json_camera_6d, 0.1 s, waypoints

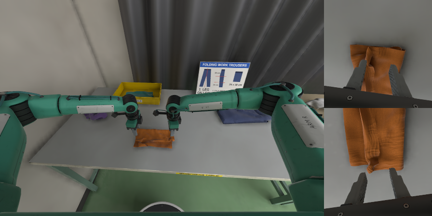R 57 138 660, 0 75 67, -8 -66 74, 42. L -153 134 662, 1 74 67, 10 -66 74, 42. Base. Head 0 42. Camera 630, 0 -74 -67
{"right": {"position": [0.057, 0.138, 0.660], "rotation": [-0.997, 0.048, -0.061, -0.078, -0.665, 0.743], "gripper": 0.042}, "left": {"position": [-0.153, 0.134, 0.662], "rotation": [-0.995, -0.064, 0.080, 0.103, -0.665, 0.740], "gripper": 0.042}, "base": [0.000, 0.000, 0.000], "head": [-0.001, 0.733]}

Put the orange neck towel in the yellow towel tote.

{"right": {"position": [0.056, 0.132, 0.665], "rotation": [-0.999, -0.039, 0.037, 0.053, -0.672, 0.739], "gripper": 0.042}, "left": {"position": [-0.153, 0.127, 0.668], "rotation": [-0.999, 0.029, -0.023, -0.037, -0.674, 0.738], "gripper": 0.042}, "base": [0.000, 0.000, 0.000], "head": [-0.007, 0.733]}
